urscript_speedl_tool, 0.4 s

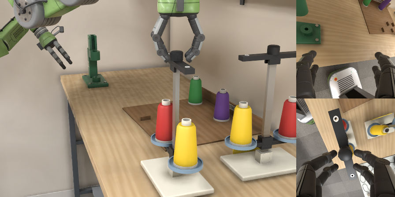R 66 182 886, 0 100 0, 100 0 1, 37, tips 18 -26 147, 18 27 147, -18 25 147, -18 -26 147. L -365 370 1662, 62 76 -20, 13 -35 -93, 126, tips 18 74 147, 18 -74 147, -18 -74 147, -18 74 147. Base. Camera 516, 0 31 95, 100 1 0

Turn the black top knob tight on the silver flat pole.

speedl(in_tool([0.013, 0.033, -0.001, -0.01, 0.00, -2.08]), a=5) # right
rq_move(181) # right
set_thumb([0.000, 0.000, 0.000]) # right
set_index([0.000, 0.000, 0.000]) # right
set_middle([0.000, 0.000, 0.000]) # right
set_ring([0.000, 0.000, 0.000]) # right
speedl(in_tool([0.000, 0.000, 0.000, 0.00, 0.00, 0.00]), a=5) # left
rq_move(0) # left
set_thumb([0.000, 0.000, 0.000]) # left
set_index([0.000, 0.000, 0.000]) # left
set_middle([0.000, 0.000, 0.000]) # left
set_ring([0.000, 0.000, 0.000]) # left
set_base([0.000, 0.000, 0.000])
